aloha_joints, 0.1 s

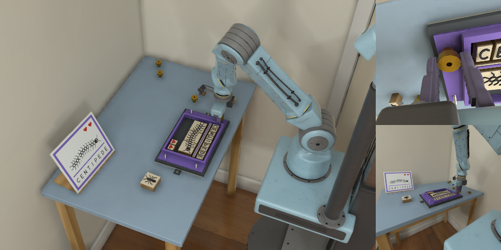R joints -16 39 -42 131 48 35 97, 422 -112 48, 0 0 -100, -4 100 0, 25. Torso joints 461. Base. Camera 34 1140 1331, 27 -64 -72, -92 -39 0
[-0.271, 0.679, -0.725, 2.288, 0.829, 0.607, 1.700, 0.35, 0.461, 0.000, 0.000, 0.000]

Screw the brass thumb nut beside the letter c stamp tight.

[-0.269, 0.678, -0.723, 2.288, 0.828, 0.605, 1.694, 0.49, 0.461, 0.000, 0.000, 0.000]
